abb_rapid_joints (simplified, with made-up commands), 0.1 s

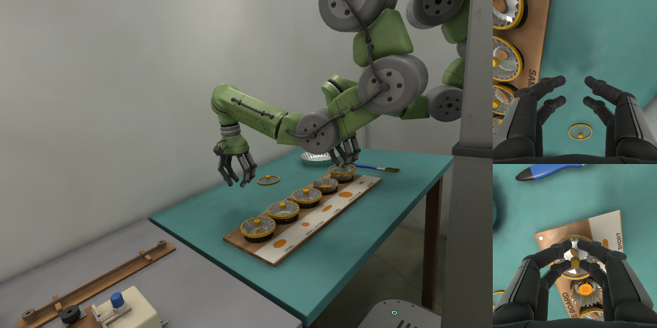R joints -29 -47 63 95 111 153 -24, 299 -93 74, -2 -9 -100, -98 22 0, 7, tips 18 -11 146, 18 11 147, -18 14 147, -18 -13 147. L joints 9 -20 67 66 120 148 -52, 461 255 101, 0 0 -100, 95 30 0, 28, tips 19 22 147, 18 -22 146, -18 -22 146, -18 22 146. Torso joints 708. Base. Camera -206 751 413, 74 -60 -30, -66 -74 -15
T_ROB_R: MoveAbsJ [-29.4,-46.8,63.0,95.1,111.5,152.9,-24.0], v10, fine, tool0;
T_ROB_R: g_MoveTo 6.5;
T_ROB_R: Set_thumb [18.5,-11.1,146.4];
T_ROB_R: Set_index [18.4,11.4,146.8];
T_ROB_R: Set_middle [-18.4,13.6,147.3];
T_ROB_R: Set_ring [-18.4,-13.5,147.4];
T_ROB_L: MoveAbsJ [8.6,-20.3,66.9,66.5,119.5,148.3,-51.5], v10, fine, tool0;
T_ROB_L: g_MoveTo 28.0;
T_ROB_L: Set_thumb [18.5,22.0,146.9];
T_ROB_L: Set_index [18.4,-22.1,146.4];
T_ROB_L: Set_middle [-18.4,-22.3,146.3];
T_ROB_L: Set_ring [-18.4,22.1,146.5];
Set_torso [708.1];
Set_base [0.0,0.0,0.0];

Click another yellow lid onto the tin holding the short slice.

T_ROB_R: MoveAbsJ [-29.6,-45.1,60.4,95.4,112.8,151.4,-22.5], v150, fine, tool0;
T_ROB_R: g_MoveTo 6.2;
T_ROB_R: Set_thumb [18.4,-11.3,146.5];
T_ROB_R: Set_index [18.4,11.3,146.9];
T_ROB_R: Set_middle [-18.4,-12.9,134.8];
T_ROB_R: Set_ring [-18.4,12.5,134.9];
T_ROB_L: g_MoveTo 27.8;
T_ROB_L: Set_index [18.4,-22.4,146.5];
T_ROB_L: Set_middle [-18.4,-23.0,146.7];
T_ROB_L: Set_ring [-18.4,22.7,146.6];
